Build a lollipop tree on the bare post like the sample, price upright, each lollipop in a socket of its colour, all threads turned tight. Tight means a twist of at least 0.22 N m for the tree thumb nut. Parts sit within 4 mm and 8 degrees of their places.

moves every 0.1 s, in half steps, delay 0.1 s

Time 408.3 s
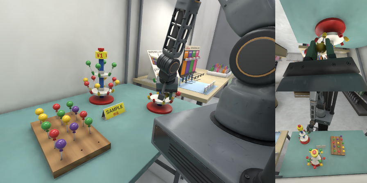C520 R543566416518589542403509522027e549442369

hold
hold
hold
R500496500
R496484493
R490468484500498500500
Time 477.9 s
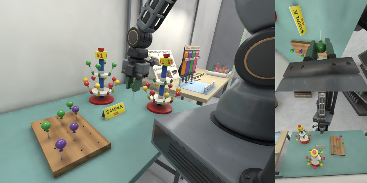C520 R505547391495600504587507451027e549433350

R585454554512476499500
R585454554512476499500
R585456554514474496500
R583460557514474496500
R581466555514476496500
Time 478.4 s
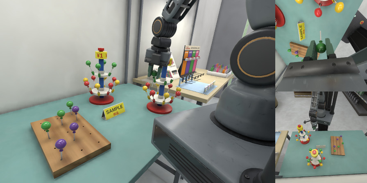C520 R524537404493599512595510471027e560429346

R572476551512482497500
R558486547512486497500
R536500534507490496500
R520510522503494497500
R507508513
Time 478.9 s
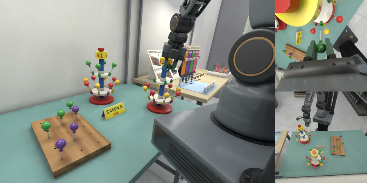C520 R540532415493598520599510487027e566428345

hold
R500500500
hold
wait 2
R500510506502500499500
R501522512504500499500
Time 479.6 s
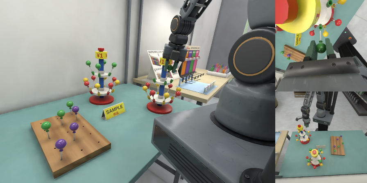C520 R541533417493598520599510488027e565429346

R502528514
R502528514
R499524513
R500520508
R499510504
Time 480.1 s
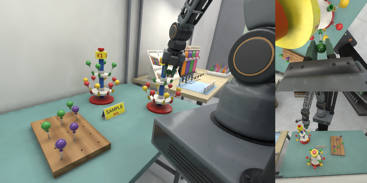C520 R541539420493597522599509488027e564431352

R501504502
hold
R500500500
R500500500500500500517
hold
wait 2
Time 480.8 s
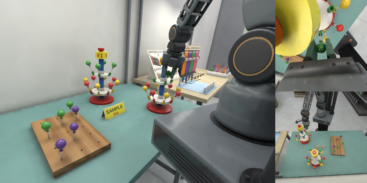C520 R541541421493597522599509488028e563431354

hold
hold
R500496500
R501480496
R499462488
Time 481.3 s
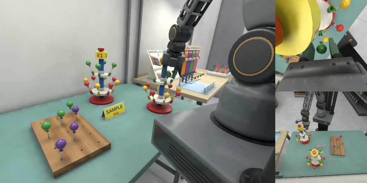C520 R541540421493597522599509488044e563431354

R482448472500496500500
R460446457498490499500
R433462443495484495500
R415484436492480494500
R404500434493478496500
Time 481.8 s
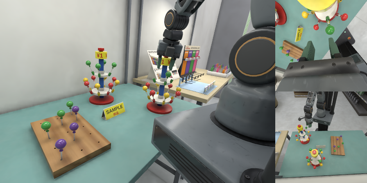C520 R532529411494598519600507496044e565428342

R401510437493478496500
R402520441493480496500
R400528444493480498500
R398534444495482497500
R401538447495484497500
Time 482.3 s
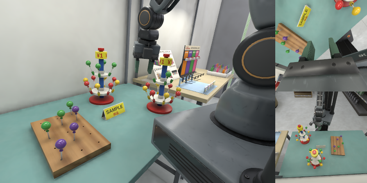C520 R504534393496599513599502516044e554430343

R402542449494484500500
R404546449494484500500
R404548449493484498500
R403548447495484497500
R405548446495484497500
